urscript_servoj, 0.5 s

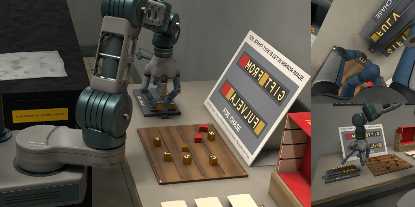R joints 23 -72 15 104 0 62 59, 450 216 63, -1 0 -100, 99 -16 -1, 16, tips 0 -19 158, 125 0 136, 0 16 157, 24 0 98. Torso joints 532. Base. Camera -18 -1222 758, 27 87 -42, 96 -28 5
servoj([0.3986, -1.2628, 0.2552, 1.8169, -0.0066, 1.0780, 1.0265])
rq_move(230)
set_thumb([0.000, -0.019, 0.158])
set_index([0.125, 0.000, 0.136])
set_middle([0.000, 0.016, 0.157])
set_ring([0.024, 0.000, 0.098])
set_torso([0.532])
set_base([0.000, 0.000, 0.0000])

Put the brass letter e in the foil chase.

servoj([0.1232, -1.1282, 0.4695, 1.5189, -0.0020, 1.1494, 1.0877])
rq_move(254)
set_thumb([0.000, -0.014, 0.155])
set_index([0.126, 0.000, 0.135])
set_middle([0.000, 0.007, 0.152])
set_ring([0.023, 0.000, 0.098])
